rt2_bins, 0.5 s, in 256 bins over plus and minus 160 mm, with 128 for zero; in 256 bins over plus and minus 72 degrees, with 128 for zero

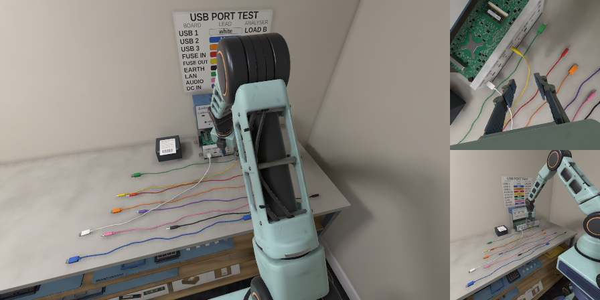R 613 -58 959, 25 -20 -95, -63 -78 0, 50. Base. Camera 1 115 1555, 72 -18 -67, -24 -97 0

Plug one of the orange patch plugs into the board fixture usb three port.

0 83 77 115 129 128 74 163 128 128 128
